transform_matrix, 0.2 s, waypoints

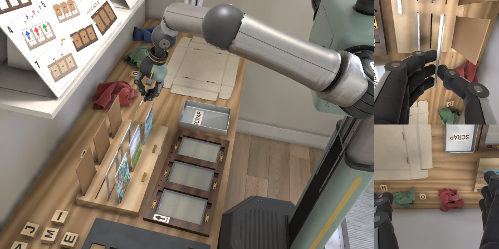R 530 -281 408, 0 0 -100, 0 100 0, 126, tips 0 -75 145, 23 74 147, 0 74 147, -23 74 147. L 644 -11 219, 25 -1 -97, 97 -4 25, 0, tips 0 8 144, 23 -7 147, 0 -7 147, -23 -7 146. Base. Camera 414 912 963, 6 -73 -68, -99 -15 8
right matrix: -1.000 0.001 -0.003 0.530 0.001 1.000 0.000 -0.281 0.003 0.000 -1.000 0.408; gripper: 0.126; thumb: 0.000 -0.075 0.145; index: 0.023 0.074 0.147; middle: 0.000 0.074 0.147; ring: -0.023 0.074 0.147
left matrix: 0.045 0.968 0.249 0.644 0.999 -0.044 -0.009 -0.011 0.003 0.249 -0.969 0.219; gripper: 0.000; thumb: 0.000 0.008 0.144; index: 0.023 -0.007 0.147; middle: 0.000 -0.007 0.147; ring: -0.023 -0.007 0.146
base: 0.000 0.000 0.000

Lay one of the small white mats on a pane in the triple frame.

right matrix: -1.000 0.001 -0.002 0.530 0.001 1.000 -0.001 -0.281 0.002 -0.001 -1.000 0.408
left matrix: 0.045 0.952 0.301 0.633 0.999 -0.044 -0.011 -0.010 0.002 0.302 -0.953 0.274; thumb: 0.000 -0.005 0.137; index: 0.023 0.001 0.144; middle: 0.000 0.002 0.143; ring: -0.023 0.000 0.143
